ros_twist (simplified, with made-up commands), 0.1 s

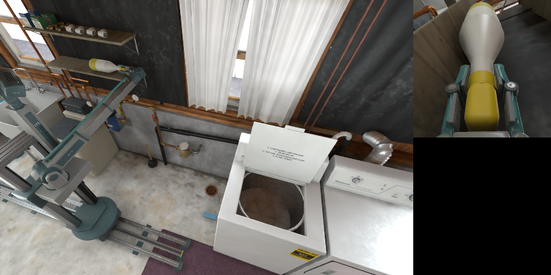R 104 924 1413, -99 14 -7, -2 34 94, 34. Base. Camera 1294 -360 2253, -19 65 -74, 95 30 1

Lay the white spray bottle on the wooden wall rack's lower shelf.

twist: {linear: {x: 0.000, y: 0.000, z: 0.000}, angular: {x: 0.00, y: 0.00, z: 0.00}}
gripper: {position: 0.000}
cmd_vel: {linear: {x: 0.000, y: 0.000}, angular: {z: 0.00}}
